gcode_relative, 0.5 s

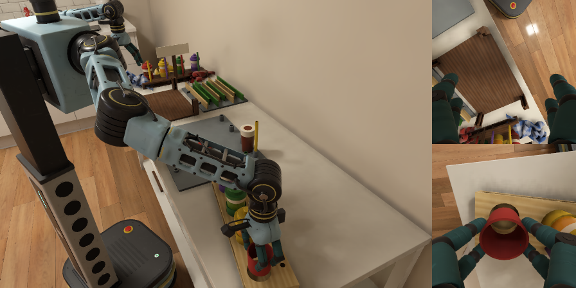R 87 -736 107, 0 0 -100, 47 88 0, 42, tips 19 -29 131, 19 29 131, -19 29 131, -19 -29 131. L 395 233 297, 4 3 -100, -62 78 0, 112, tips 19 66 131, 19 -66 131, -19 -66 131, -19 66 131. Base. Camera -285 -974 707, 60 58 -55, 68 -73 -5

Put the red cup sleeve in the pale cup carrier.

T1 G91 G1 X-0.1 Y0.8 Z-39.3 A0.0 B0.0 C0.0 S27.5
